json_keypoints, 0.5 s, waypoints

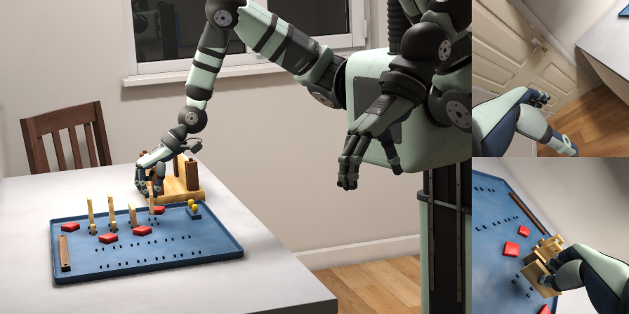R 450 -444 79, 11 -3 -99, 94 -31 12, 5, tips 12 29 106, 18 46 106, 3 46 106, -8 34 55. L 437 352 266, 0 0 -100, -100 0 0, 81, tips 13 10 103, 18 -89 104, 3 -89 105, -11 -90 102. Base. Camera 1144 1218 554, -48 -85 -22, -86 50 -7
{"right": {"points": [436.6, -441.1, 197.8, 438.8, -440.6, 77.2, 462.1, -448.2, 80.1], "thumb": [12.3, 28.7, 105.6], "index": [17.8, 46.4, 106.0], "middle": [3.1, 45.6, 106.1], "ring": [-8.3, 33.9, 55.5]}, "left": {"points": [437.6, 351.7, 386.0, 387.0, 351.7, 266.1, 487.6, 351.7, 265.9], "thumb": [12.6, 10.3, 103.3], "index": [17.7, -89.0, 104.3], "middle": [3.4, -89.5, 105.3], "ring": [-10.5, -90.1, 102.1]}, "base": [0.0, 0.0, 0.000]}

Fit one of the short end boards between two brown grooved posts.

{"right": {"points": [416.4, -503.3, 276.4, 420.6, -506.4, 156.1, 432.8, -522.0, 158.6], "thumb": [11.8, 39.7, 102.6], "index": [17.5, 42.3, 104.8], "middle": [3.9, 39.6, 103.2], "ring": [-8.3, 33.9, 55.6]}, "left": {"points": [437.2, 352.3, 385.9, 386.6, 352.3, 266.0, 487.2, 352.3, 265.8]}}
